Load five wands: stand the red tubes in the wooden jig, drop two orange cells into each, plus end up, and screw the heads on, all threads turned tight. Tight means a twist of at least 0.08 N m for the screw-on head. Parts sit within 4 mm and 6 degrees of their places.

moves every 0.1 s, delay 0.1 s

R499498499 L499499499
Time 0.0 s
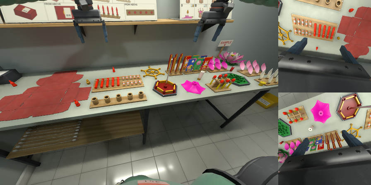C542 R594534401500600500401500486110e667503300 L440533390500600500401500486110e346499308

R499496498 L499497499
R499492498e497493505 L499492499e503496505
R499486498e497486505 L499486498e503490505
R499480499e496480505 L499481498e503484505
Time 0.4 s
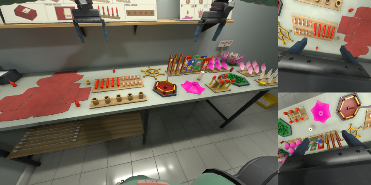C542 R594534401500600500401500486110e667504300 L440532390500600500401500486110e346499307

R499476498e496479506 L499477498e503482505
R499471499e495476506 L499471499e504479505
R499474499e496477506 L499474499e504480505
R499477499e496478506 L499478498e503482505
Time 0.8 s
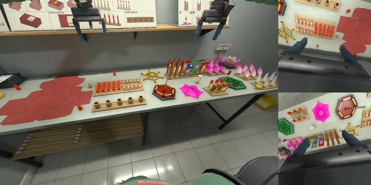C542 R594532401500600500401500486110e667504300 L440531390500600500401500486110e346499307

R499478499e496478505 L500479499e503482505
R499479498e496479505 L499479499e503483505
R499480498e497480505 L499480498e503483505
R499478498e497479506 L499479498e503483505
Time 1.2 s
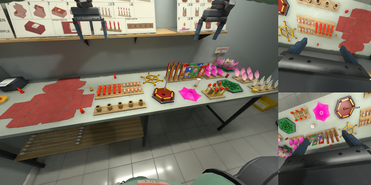C542 R594533400500600500401500486110e667504300 L440531390500600500401500486110e346499307

R499477499e496478506 L499478499e503482506
R499477499e496478506 L499478499e503482506
R499477499e496477506 L499478498e503481505
R499477498e496478505 L499478498e503481505
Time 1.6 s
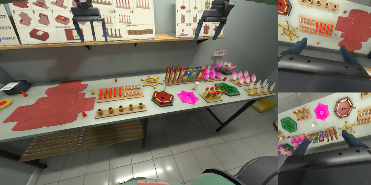C542 R594533401500600500401500486110e667504300 L440531390500600500401500486110e346499307

R499477498e496478506 L499477499e504482505
R499478498e496479506 L499478499e504483506
R499479499e496479506 L499480498e503483506
R499480499e496479506 L499481498e503483505
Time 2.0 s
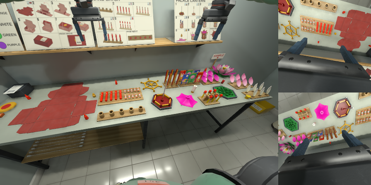C542 R594532400500600500401500486110e667504300 L440531390500600500401500486110e346499307

R499482499e497479506 L499482499e503483506
R499487498e497483505 L499487499e503487506
L499494498
hold
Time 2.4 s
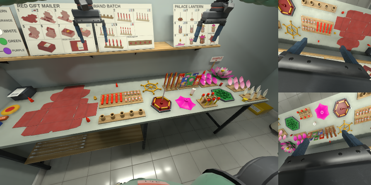C542 R594534400500600500401500486110e667504300 L440533389500600500401500486110e346499307

hold
hold
R499497498
hold
B496494501
